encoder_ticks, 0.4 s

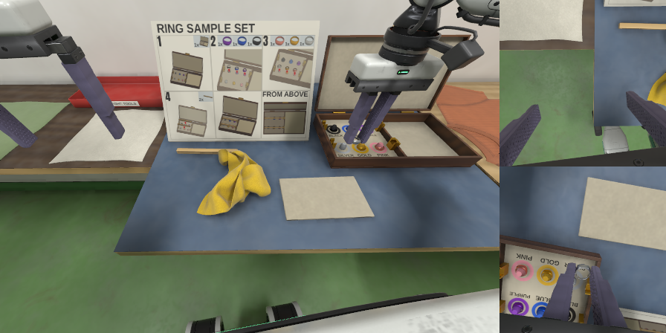R joints 124 57 -112 101 -70 94 -133, 441 -303 98, -1 0 -100, 9 100 0, 22. L joints 143 42 -123 97 -53 92 -136, 431 241 181, 0 0 -100, 0 -100 0, 128. Torso joints 208. Base. Head -9 49. Camera 147 -12 375, 65 -10 -75, -15 -99 0
3462,2691,773,3202,1249,3116,535,22,3670,2531,643,3156,1440,3095,503,128,208,0,0,2048,1950,2602

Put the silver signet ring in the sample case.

3401,2656,766,3098,1215,3082,494,17,3671,2531,643,3156,1441,3095,503,128,208,0,0,2048,1950,2602
